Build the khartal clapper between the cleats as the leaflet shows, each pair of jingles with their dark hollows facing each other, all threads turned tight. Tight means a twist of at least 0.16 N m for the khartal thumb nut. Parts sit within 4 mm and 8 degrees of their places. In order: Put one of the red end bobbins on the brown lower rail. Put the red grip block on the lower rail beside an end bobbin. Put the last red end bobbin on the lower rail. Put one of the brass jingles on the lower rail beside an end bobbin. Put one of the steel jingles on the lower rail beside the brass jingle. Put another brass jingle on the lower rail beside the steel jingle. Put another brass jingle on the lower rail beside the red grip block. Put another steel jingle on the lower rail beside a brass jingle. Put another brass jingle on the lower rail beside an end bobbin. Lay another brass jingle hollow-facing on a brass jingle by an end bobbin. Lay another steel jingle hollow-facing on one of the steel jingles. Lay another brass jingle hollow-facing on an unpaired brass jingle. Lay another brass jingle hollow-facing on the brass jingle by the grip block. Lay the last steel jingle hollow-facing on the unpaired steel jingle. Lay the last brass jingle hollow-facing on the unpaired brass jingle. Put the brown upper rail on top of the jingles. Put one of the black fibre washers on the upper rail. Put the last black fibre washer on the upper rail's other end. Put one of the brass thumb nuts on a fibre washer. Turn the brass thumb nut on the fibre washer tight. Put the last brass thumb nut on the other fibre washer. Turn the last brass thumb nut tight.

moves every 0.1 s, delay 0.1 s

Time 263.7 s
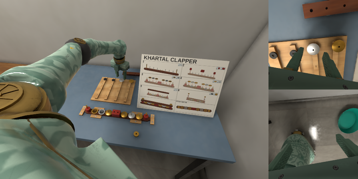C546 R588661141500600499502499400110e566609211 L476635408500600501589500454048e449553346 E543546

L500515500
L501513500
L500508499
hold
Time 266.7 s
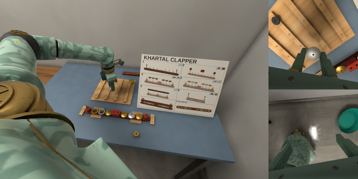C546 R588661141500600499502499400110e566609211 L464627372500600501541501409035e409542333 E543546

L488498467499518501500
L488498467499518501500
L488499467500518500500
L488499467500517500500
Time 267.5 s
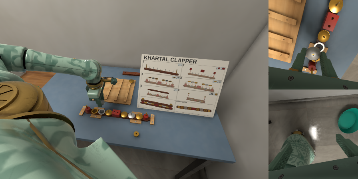C546 R588661141500600499502499400110e566609212 L454627344500600501489501401035e394541319 E543546

L498514495e503500502
L499504498e500500500
L500500499500500500500e500500500
Le500501500
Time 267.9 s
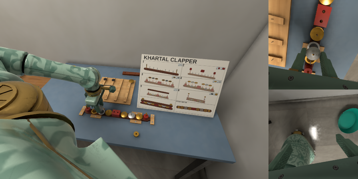C546 R588661141500600499502499400110e566609211 L453633342500600501485501401035e395541320 E543546

hold
hold
L500500501
L500502501
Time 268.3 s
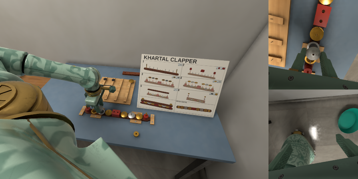C546 R588661141500600499502499400110e566609211 L453632342500600500485500401035e395541320 E543546

L501506500
L501510500
L500515500
L499518500
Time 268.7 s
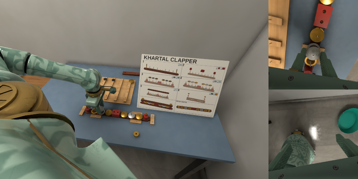C546 R588661141500600499502499400110e566609211 L453636342500600500485500401035e397542322 E543546

L500512499
hold
hold
hold
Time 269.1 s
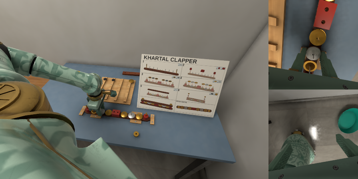C546 R588661141500600499502499400110e566609211 L453640342500600500485500401035e398543323 E543546

hold
L500500500500500500513
hold
hold
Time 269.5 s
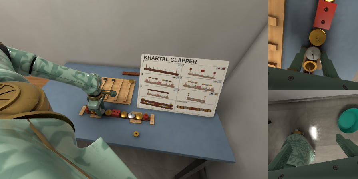C546 R588661141500600499502499400110e566609211 L453640342500600500485500401048e398543323 E543546

hold
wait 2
L500485500
L500471501
L502466504500503500500
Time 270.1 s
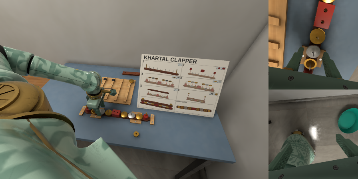C546 R588661141500600499502499400110e566609211 L453634342500600500485500401048e395542321 E543546

L504468509500506500500
L510481517499512500500
L514495524499516501500
L516502528500519501500
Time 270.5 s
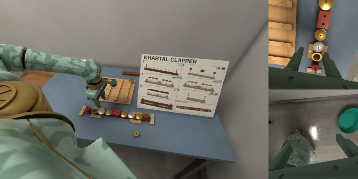C546 R588661141500600499502499400110e566609212 L457626349500600500469500405048e397541323 E543546

L516503528500519500500
L515503527500519500500
L515503527501519500500
L516503527501518500500e521499517
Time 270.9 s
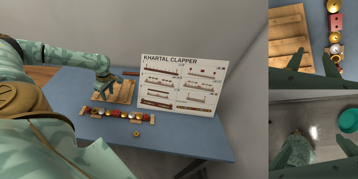C546 R588661141500600499502499400110e566609211 L464628361500600500443500418048e406542331 E543546

L516503527500518500500
L515502528501519500500
L514503527501519500500
L515503528500519500500
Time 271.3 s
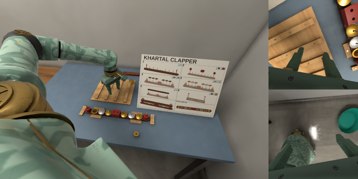C546 R588661141500600499502499400110e566609211 L471629373500600500422500437048e416543338 E543546

L515503528500519500500
L515503528501519500500
L514503527501518500500
L515502527501518500500
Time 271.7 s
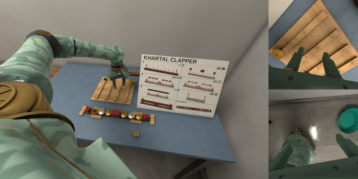C546 R588661141500600499502499400110e566609211 L477631385500600500408500462048e428545343 E543546

L516502528501519500500e531505509
L517503527500519500500
L518503526500519500500
L520504523501519500500
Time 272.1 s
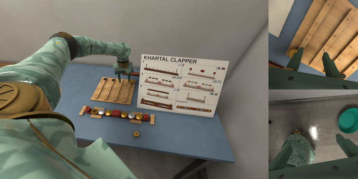C546 R588661141500600499502499400110e566609211 L485632397500600499401500489048e443549346 E543546

L521505520501518500500
L519505517501516500500
L515504513501513500500
L508502508501507500500
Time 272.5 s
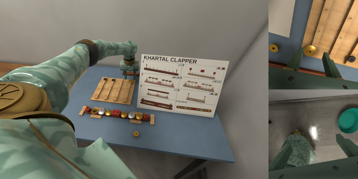C546 R588661141500600499502499400110e566609211 L493634405500600499401500514048e459555346 E543546

hold
hold
hold
L500506499
